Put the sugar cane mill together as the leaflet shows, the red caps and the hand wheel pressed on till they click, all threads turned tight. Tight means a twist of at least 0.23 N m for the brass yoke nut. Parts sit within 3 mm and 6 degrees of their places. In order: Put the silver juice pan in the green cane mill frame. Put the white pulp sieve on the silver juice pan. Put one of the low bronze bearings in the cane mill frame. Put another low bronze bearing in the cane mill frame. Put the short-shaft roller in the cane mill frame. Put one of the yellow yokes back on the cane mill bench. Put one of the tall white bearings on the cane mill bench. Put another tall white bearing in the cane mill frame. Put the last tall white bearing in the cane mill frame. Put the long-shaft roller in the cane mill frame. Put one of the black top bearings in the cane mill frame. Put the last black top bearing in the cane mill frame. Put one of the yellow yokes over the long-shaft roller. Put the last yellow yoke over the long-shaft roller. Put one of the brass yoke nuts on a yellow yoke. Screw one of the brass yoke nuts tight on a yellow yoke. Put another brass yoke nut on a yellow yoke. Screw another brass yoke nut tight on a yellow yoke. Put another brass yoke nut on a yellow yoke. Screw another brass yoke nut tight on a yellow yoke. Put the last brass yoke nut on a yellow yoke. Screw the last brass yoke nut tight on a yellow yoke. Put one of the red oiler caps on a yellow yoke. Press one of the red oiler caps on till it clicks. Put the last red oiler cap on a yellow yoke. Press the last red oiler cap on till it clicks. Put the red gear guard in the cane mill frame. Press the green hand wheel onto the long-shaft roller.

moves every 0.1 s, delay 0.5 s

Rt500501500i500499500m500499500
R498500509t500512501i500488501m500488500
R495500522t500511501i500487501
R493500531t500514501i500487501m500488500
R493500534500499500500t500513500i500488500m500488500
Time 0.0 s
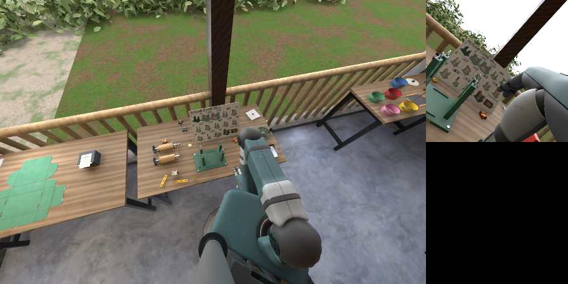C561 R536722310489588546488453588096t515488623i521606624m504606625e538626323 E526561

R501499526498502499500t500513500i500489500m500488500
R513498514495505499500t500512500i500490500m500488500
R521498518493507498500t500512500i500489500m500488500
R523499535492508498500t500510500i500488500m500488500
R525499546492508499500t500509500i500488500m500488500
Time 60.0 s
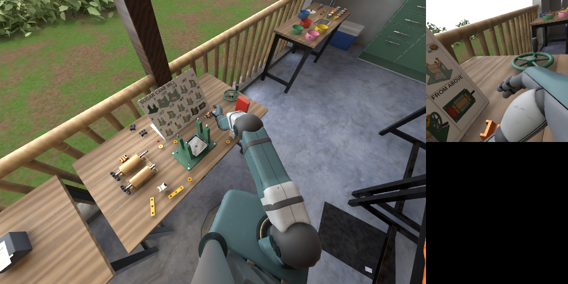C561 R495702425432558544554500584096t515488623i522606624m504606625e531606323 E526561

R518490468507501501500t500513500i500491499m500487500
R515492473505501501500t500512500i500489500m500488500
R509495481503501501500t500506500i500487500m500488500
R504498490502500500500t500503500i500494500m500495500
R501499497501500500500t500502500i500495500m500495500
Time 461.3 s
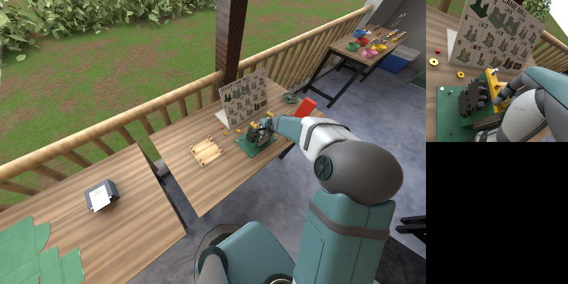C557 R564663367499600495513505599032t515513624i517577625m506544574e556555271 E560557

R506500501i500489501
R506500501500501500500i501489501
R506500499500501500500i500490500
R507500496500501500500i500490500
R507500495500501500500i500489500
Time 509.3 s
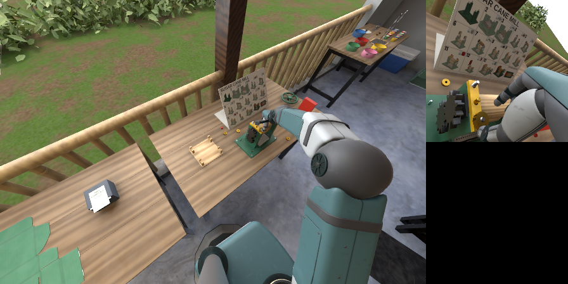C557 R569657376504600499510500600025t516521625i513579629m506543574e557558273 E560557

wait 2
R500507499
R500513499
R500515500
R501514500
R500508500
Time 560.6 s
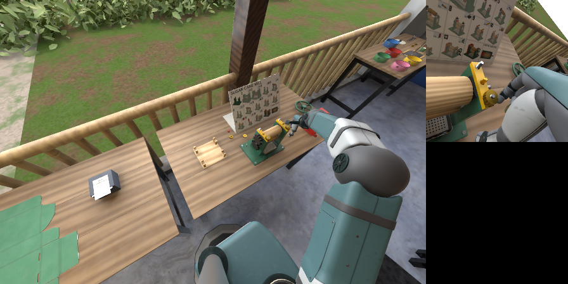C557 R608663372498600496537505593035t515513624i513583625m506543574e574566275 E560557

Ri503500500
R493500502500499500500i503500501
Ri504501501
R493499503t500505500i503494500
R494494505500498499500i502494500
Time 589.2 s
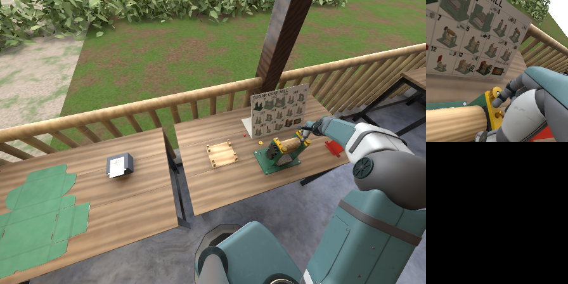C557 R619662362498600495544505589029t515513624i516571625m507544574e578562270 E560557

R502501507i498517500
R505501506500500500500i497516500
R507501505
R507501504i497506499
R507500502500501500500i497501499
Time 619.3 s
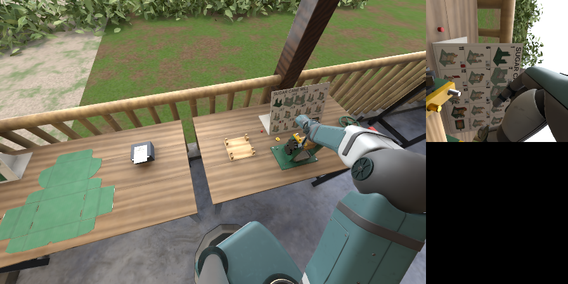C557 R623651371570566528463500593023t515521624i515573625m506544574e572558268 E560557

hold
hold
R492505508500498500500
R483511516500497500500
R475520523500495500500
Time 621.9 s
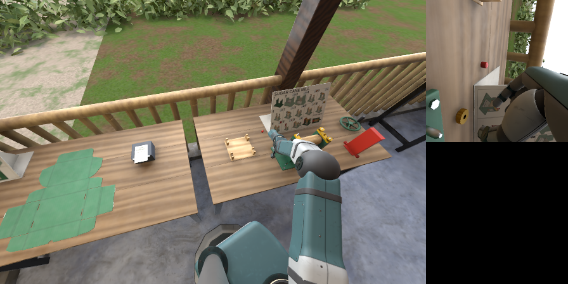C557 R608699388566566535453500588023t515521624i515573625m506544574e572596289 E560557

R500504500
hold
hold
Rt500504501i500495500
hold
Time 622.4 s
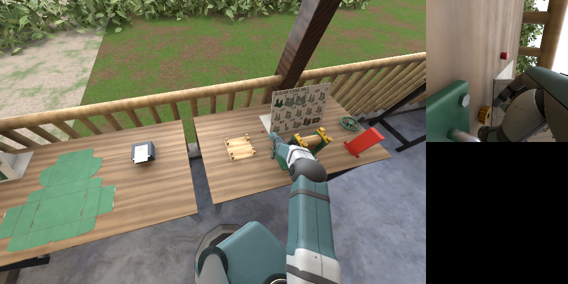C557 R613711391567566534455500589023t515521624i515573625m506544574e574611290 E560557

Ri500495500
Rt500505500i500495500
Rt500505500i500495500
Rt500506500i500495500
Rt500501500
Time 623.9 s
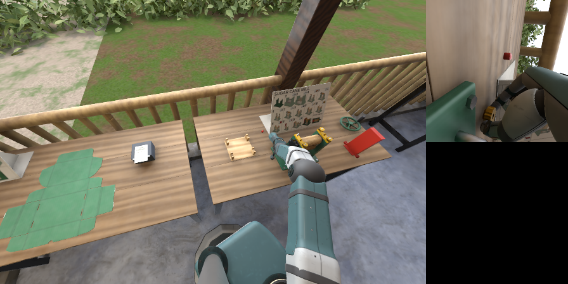C557 R613713391567566534455500589010t516529624i516564625m506544571e574612290 E560557

R458476484500494500500
R458477483500494500500m500500497
R458477481499494500500
R459476479499494500500
R460476479500494500500
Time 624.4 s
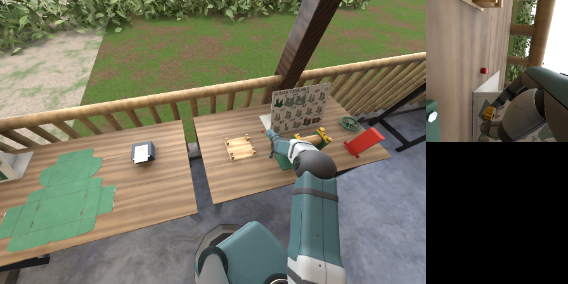C557 R602698388565566538450500587010t515529624i516564625m507544566e570596289 E560557

R460476478500494500500
R461476477499494500500
R462475475500494500500
R463475474500494500500
R464475473499494500500
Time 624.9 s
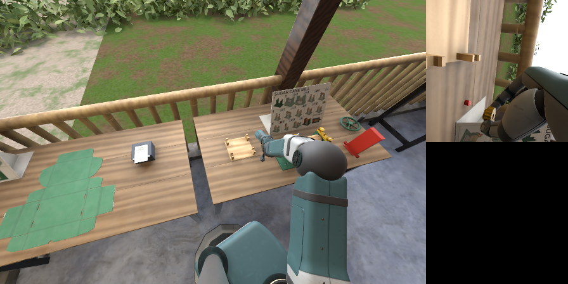C557 R579685378561565545441500580010t516529624i516564625m507544563e560576285 E560557

R464475472499494500500
R465474471500493500500
R467474470500493500500
R468474469500494500500
R471475470500494500500
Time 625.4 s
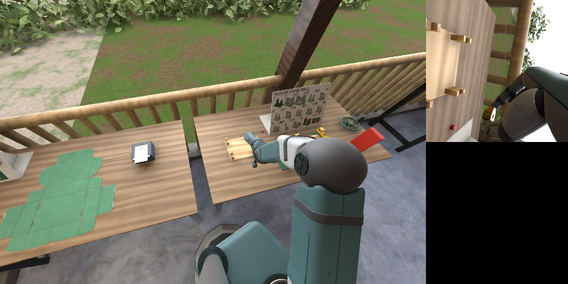C557 R559672365555565552432500573010t516529624i516563625m507544563e551560275 E560557

R474477471499494500500
R480482477499495500500
R486488484500497500500
R492494492
hold
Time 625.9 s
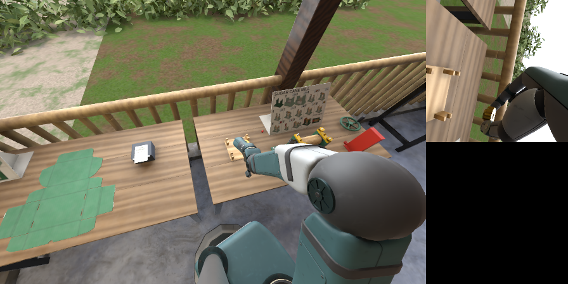C557 R541658349548565558423500564010t516529624i516563625m507544563e544546260 E560557

R500499500500500500500
hold
R500500500
hold
hold
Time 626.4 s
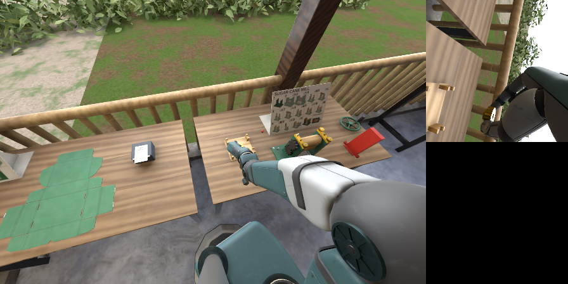C557 R533651340544565561419500559010t516529624i516563625m507544563e542538248 E560557

R500500500t503520494i502482494m500501500
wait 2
B502500499
B509500494
B519500487
B529499479
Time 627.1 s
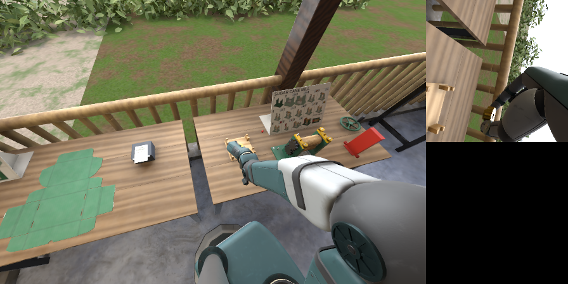C557 R533651340544566561419500559010t516529624i516563625m507544563e541538248 E560557

B539499472
B547499468
R501500501 B554498465
Rt500518494i503481493 B559498460
R501500500 B564497458
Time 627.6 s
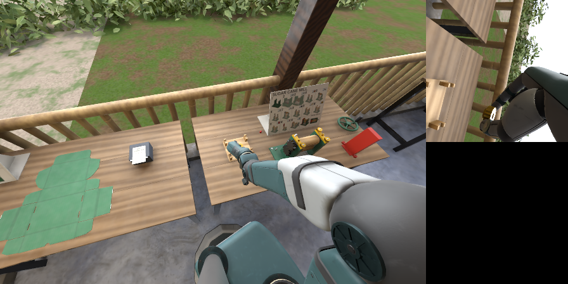C557 R533651340545565561419500559010t517530624i515564625m507545563e542538249 E560557

B567497456
B569497456
B569497456
B567497457
B564497459
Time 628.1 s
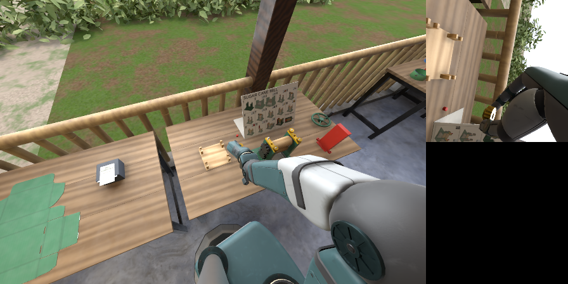C557 R533651340545565561419500559010t517529624i515564625m507545563e542538248 E560557

B560497463
B554498466
B547498472
B538499476
B529499482
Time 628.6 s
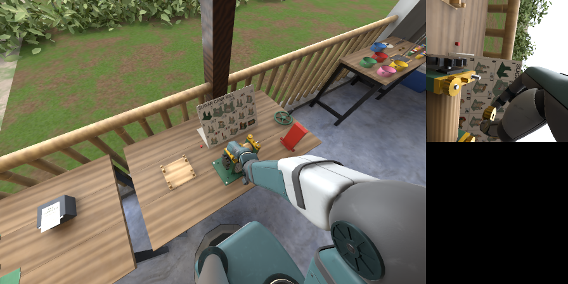C557 R533651340544566561419500559010t517529624i515564625m507545563e541538248 E560557

R499499499 B520499488
B510499494
B505499503
B510499512
B520500524
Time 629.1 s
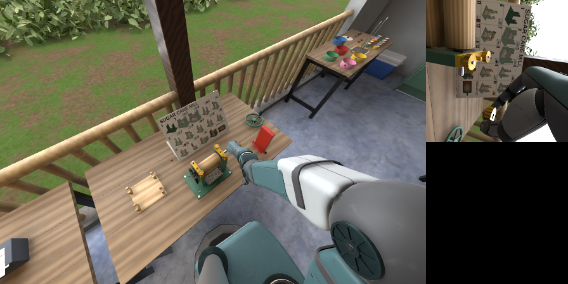C557 R533652340544566561419500559010t517529624i515564625m507545563e541538248 E560557

R502501501t499519494 B531500537
B540501547
R499500500 B548502556
B554503565
R500500501 B560504571
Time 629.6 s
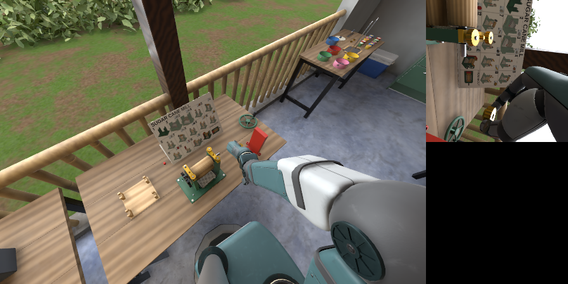C557 R533651341545565561419500559010t517529624i515564625m507545563e543538249 E560557

B565505576
R499500500 B568505578
B569505579
R500500500500500500500 B568506578
R499500500 B567506577
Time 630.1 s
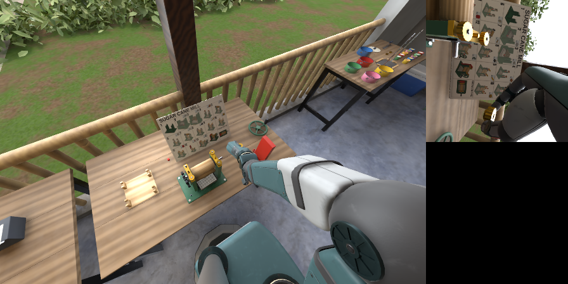C557 R532651340544566561419500559010t515529624i515564625m507545563e541538249 E560557

B564505572
B560505565
B554504559
B547503550
R500499500 B539503541
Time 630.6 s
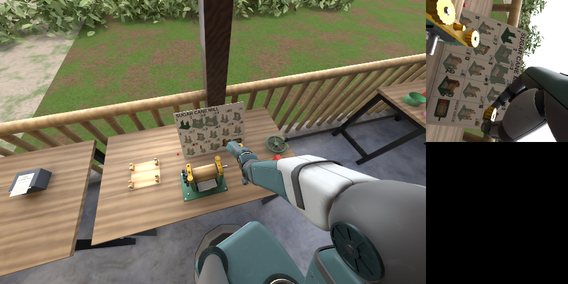C557 R532651340544566561419500558010t515529624i515564625m507545563e541538248 E560557

B530502532
B520502520
R500500499 B510501510
hold
hold
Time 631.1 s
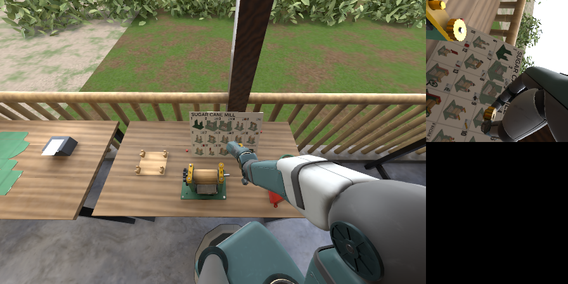C557 R532651340544566561419500558010t515529624i515564625m507545563e541538248 E560557

hold
hold
hold
Rt502518494
hold
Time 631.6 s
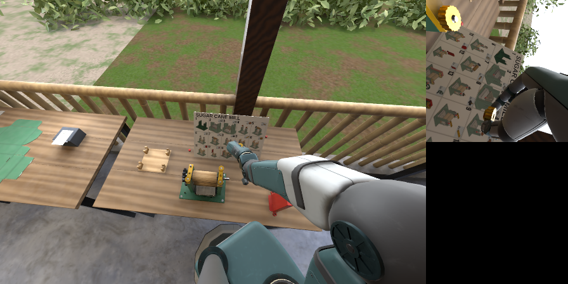C557 R532651340544566561419500559010t515529624i515564625m507545563e541538248 E560557

hold
R498500499 B500500500
R490500497500498500500
R479501494500495500500
R467502489500492500500
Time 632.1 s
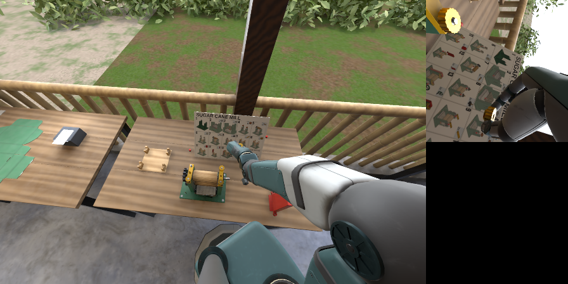C557 R533651340544566561419500559010t515529624i515564625m507545563e541538248 E560557

R458502486500490500500
R454502483501489501500
R453502480501489501500
R453502478500489501500
R453502476500489501500
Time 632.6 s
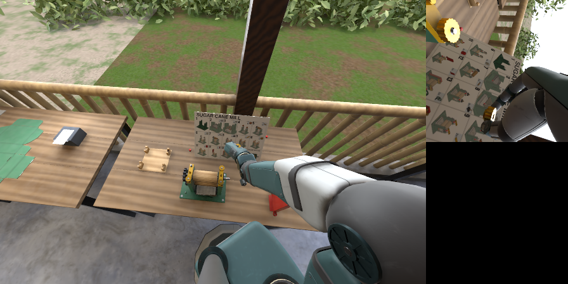C557 R528652339542566563417500556010t515529624i515564625m507545563e540538248 E560557

R455503473500488501500
R456503472500488500500
R459503471500489501500
R463502472500490501500
R471501477500492501500
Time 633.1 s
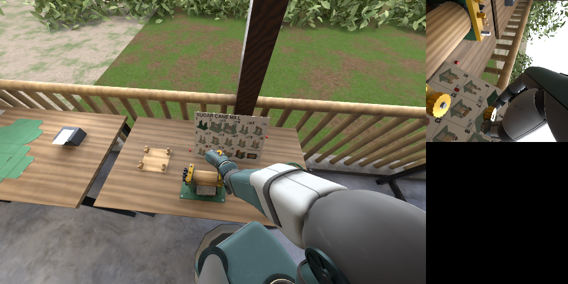C557 R504653330529565570408499539010t515529624i515564625m507545563e533538246 E560557

R480501484499494500500
R489501491499497500500
hold
hold
hold
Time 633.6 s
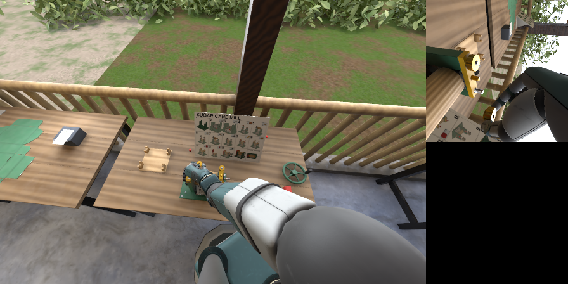C557 R482654316514565575402498520010t515529624i515564625m507545563e526538242 E560557

hold
R497502506
R494504514
R492505519500501500500
R492506519
R495509512
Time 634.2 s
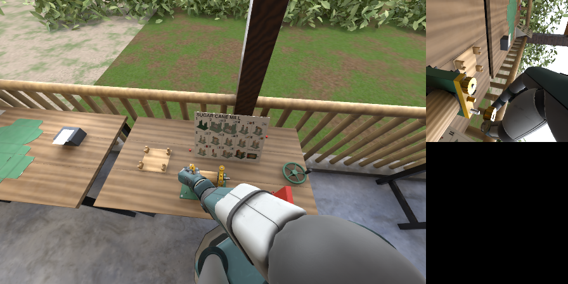C557 R477655312510566575401498515010t515529624i515564625m507545563e524538241 E560557

R498509505
R500506501500500500500
hold
hold
hold
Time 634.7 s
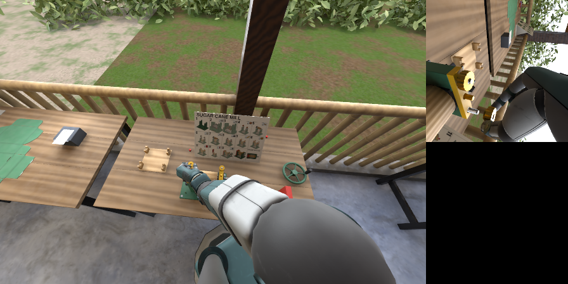C557 R474657319511566575401498516010t515529624i515564625m507545563e521541245 E560557

hold
hold
R500499500
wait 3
R500501500
R500503500
R501505500
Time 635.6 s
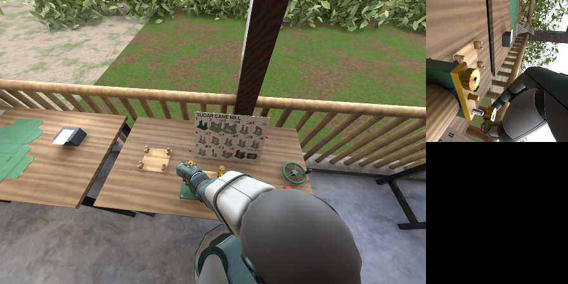C557 R473659321511565575401499516010t515529624i515564625m507545563e519543248 E560557

R501505500
R500505499
R500506499
R500506500
R500505500
hold
R500499500
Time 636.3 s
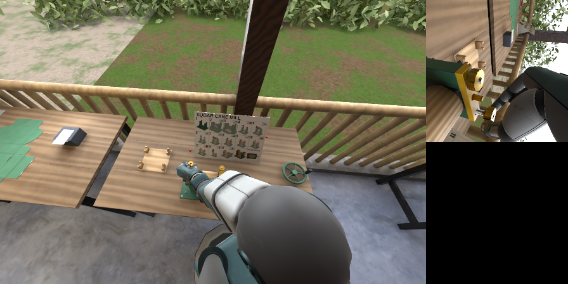C557 R473661321511565575401499516010t515529624i515564625m507545563e518544249 E560557

hold
hold
R500500500
hold
hold
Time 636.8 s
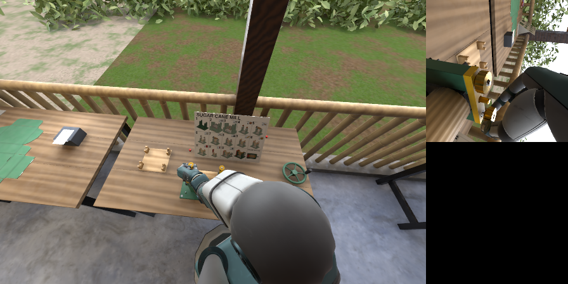C557 R473664321511565575401498516010t515529624i515564625m507545563e517546251 E560557

Rt501513497i502486496
Rt500504499i500496499
Rt500499500i500501500
Rt500497500i500503500
Rt500495500i500505500
Rt500483500i500517500m500500504
Rt500486500i500515500m500500506
Rt500490500i500510500m500500506
Rm500500506
Rm500499505
R500500500498501500500m500499504
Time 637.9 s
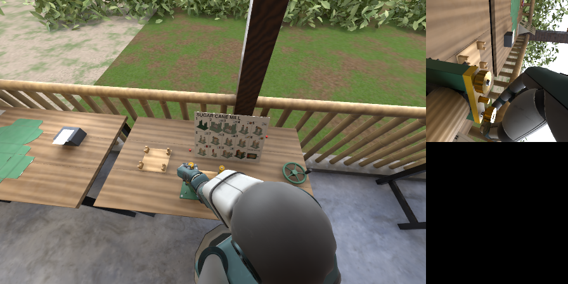C557 R473664321511566575401499516015t515526624i515567625m507545563e517546251 E560557

R500499501492504500500
R499498502487507501500
R499497503485509502500m500500501
R499498503485510503500t500501500
R500498502486511504500
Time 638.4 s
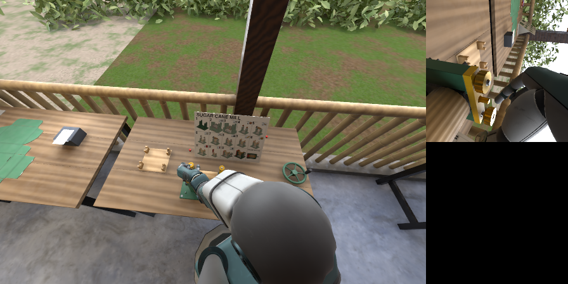C557 R473664321511566575401499516035t515512624i515581625m507544572e517546251 E560557

R500498502487511505500
R500498502488512505500
R500499502488512505500
R500499502489513506500
R500499502489513506500
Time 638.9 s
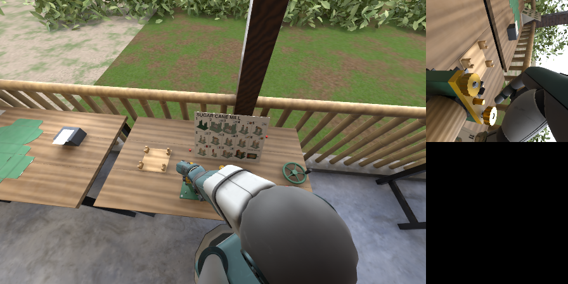C557 R473663321517581557404500528035t515512624i515581625m507543574e520544249 E560557

R501500502490514506500
R501500503491514507500
R501499502492514507500
R501499502492514507500
R501499502492515508500
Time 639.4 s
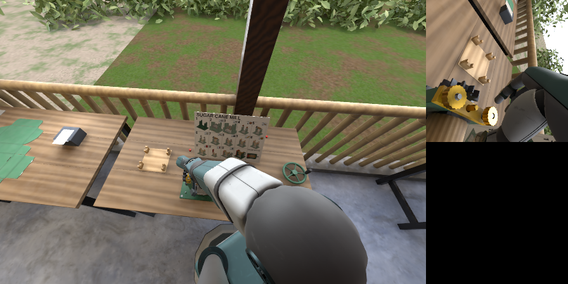C557 R473663321518593533413500549035t515513624i515581625m507544574e521543249 E560557

R502500501493515508500
R502500501494515508500
R502500501495513507500
R501500501497508504500
hold
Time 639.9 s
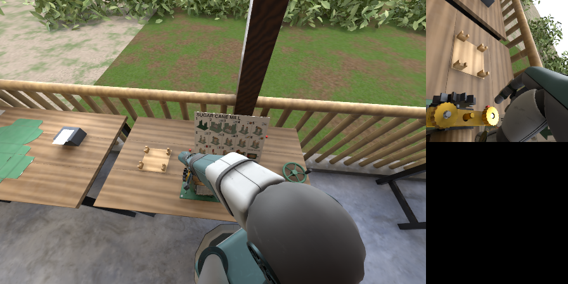C557 R473663322512599512428500570034t515513624i515581625m507544574e521544250 E560557

hold
R501499499500500500500
R502499497
R502499496499500499500
R503500495
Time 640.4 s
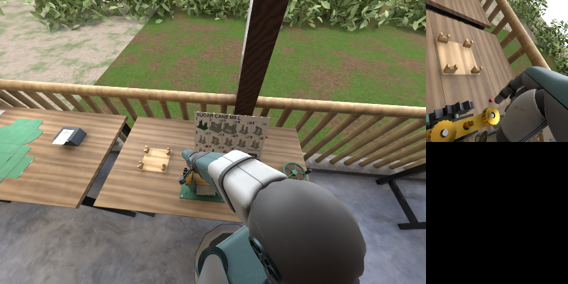C557 R473663322501600500447500585034t515513624i515581625m507544574e522544250 E560557

R503500495499500499500
R503499495499500499500
R503499495498500499500
R503499495
R503499495499500499500
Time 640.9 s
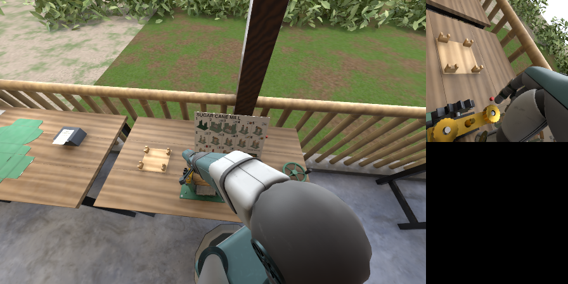C557 R474663321501600499447501585034t515513624i515581625m507544574e522543250 E560557

R503499495499500499500
R504500496i500497500
R505500498499501500500i501494500
R507500499i501492500
R507500499500501500500i501490500
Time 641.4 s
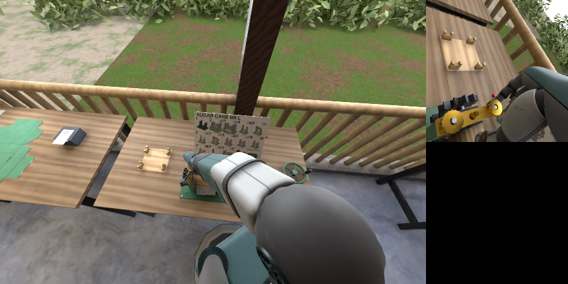C557 R476663318502600497447504585035t515513624i515583626m507544574e523542248 E560557

R507500498500501500500i500489500
R507500497i500488499
R507500495i501487499
R506500494i502486499
R503500493
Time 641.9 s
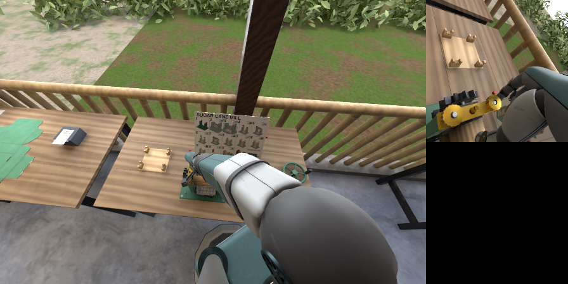C557 R478662317503600496448505585037t515513624i515587625m507544574e524541248 E560557

R500500492i503489500
R498500492
R496500492i502497500
R495500493500498500500i502501501
R494500495i501505501
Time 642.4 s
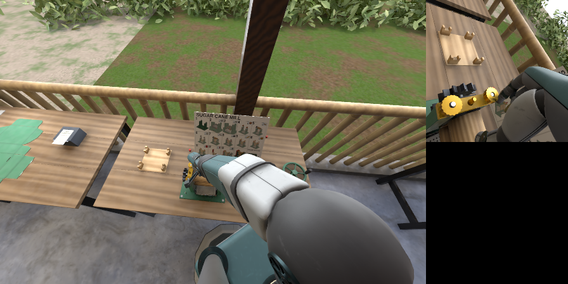C557 R481663316503600496449505586034t515513624i514580625m507544574e525541247 E560557

R493500497500498500500i501507501
R493501498i500510501
R493501498500498500500i499512501
R493501500i499513501
R493501502i499514500
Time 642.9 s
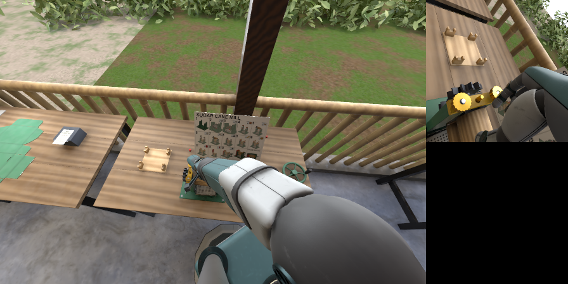C557 R480662313503600496448505585029t515513624i516570625m507544574e526540246 E560557

R492501503500499500500i499515500
R493501505i498517500
R495501507i498517500
R498501508i497516499
R500500508i497510499
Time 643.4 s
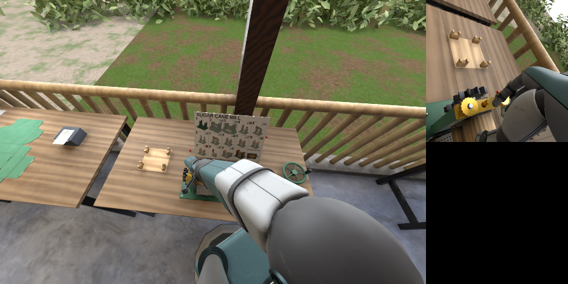C557 R477662312503600496446505584030t515513624i516572625m507544574e525540245 E560557

R501500507500501500500i497504499
R503500506i499497500
R504500506500502500500i501491501
R504500505i501489501
R505500504i501489501
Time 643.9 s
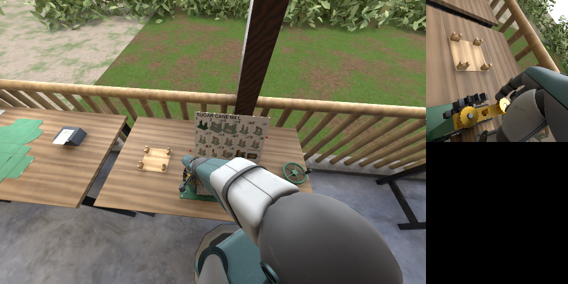C557 R475663313503600496445505583037t515513624i516588625m507544574e523541246 E560557

R506500502500501500500i500489500
R507501501500502500500i500489500
R508501500i500488499
R509500499i500487499
R508500497499501500500i501487499
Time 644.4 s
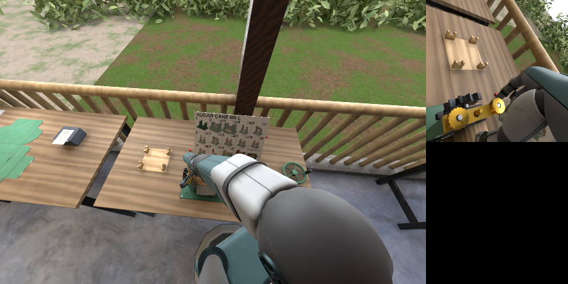C557 R476663316503600496447505585037t515513624i515587625m507544574e523542247 E560557

R507500495i501487499
R506500493500500500500i502487500
R504500493i502487500
R501499492i503490500
R498499492
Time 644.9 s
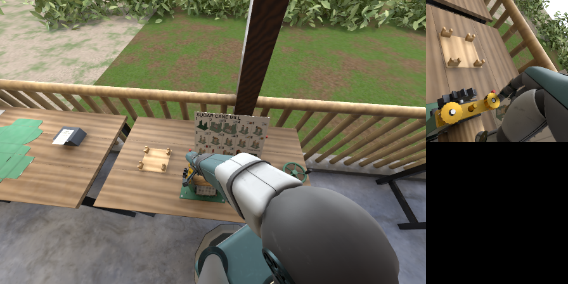C557 R479663317503600496449505586036t515513624i514585625m507544574e524541248 E560557

R497500493i502498500
R496500493500498500500i501503500
R495500494i501506501
R494501496500498500500i500508501
R493501497i500510501
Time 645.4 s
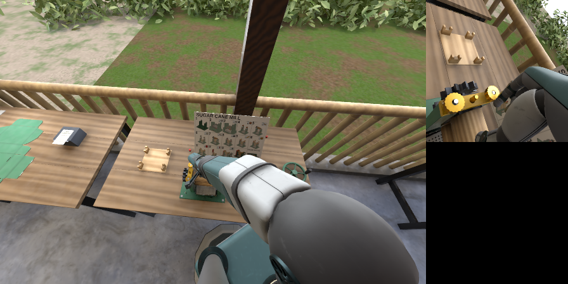C557 R481663315503600496449505586029t515513624i515572625m507544574e526540247 E560557

R492501497500498500500i500512501
R492501499i500514501
R492501501i500515501
R492501503499499500500i499516500
R493501504i499518500
